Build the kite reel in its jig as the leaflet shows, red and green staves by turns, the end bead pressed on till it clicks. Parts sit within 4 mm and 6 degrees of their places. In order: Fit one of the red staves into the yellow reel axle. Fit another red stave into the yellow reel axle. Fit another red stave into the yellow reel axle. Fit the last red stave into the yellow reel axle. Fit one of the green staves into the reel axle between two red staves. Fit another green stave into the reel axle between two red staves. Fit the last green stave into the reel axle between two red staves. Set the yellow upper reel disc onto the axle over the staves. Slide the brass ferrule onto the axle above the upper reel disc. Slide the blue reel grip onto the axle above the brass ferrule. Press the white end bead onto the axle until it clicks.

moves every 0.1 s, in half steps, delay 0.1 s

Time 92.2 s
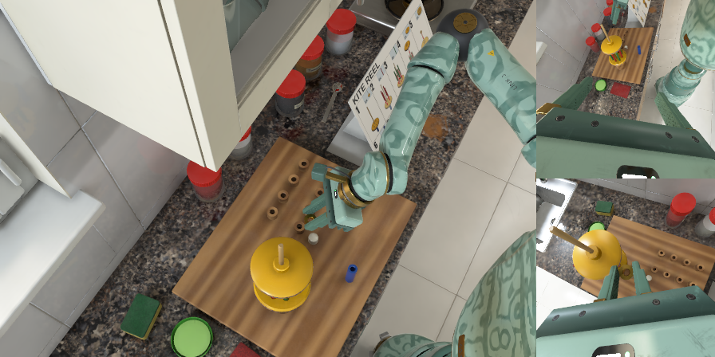C563 R512747359441581496495501600024e583683419 L511705244503566575583540461110e564699166

R460424446
R460436449
R462460456
R463482463
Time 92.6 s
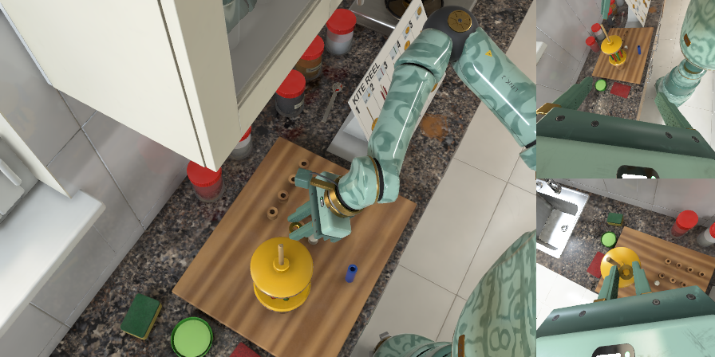C563 R505731347441581496495501600024e573673410 L511705244503566575583540461110e564699166

R470496473
R483502483
R493502493
hold
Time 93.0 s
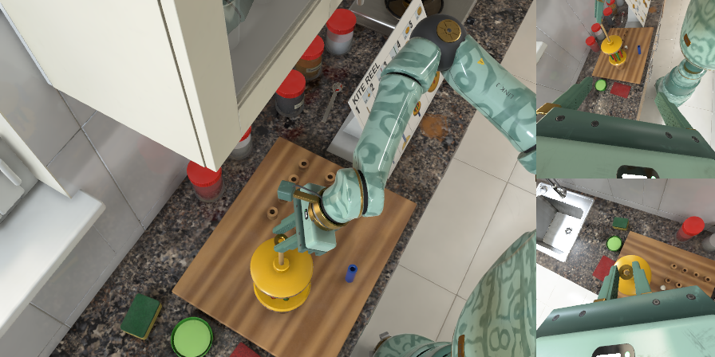C563 R498729341441581496495501600024e567671404 L511705244503566575583540461110e564699166

R501500501
hold
hold
hold
R503506500
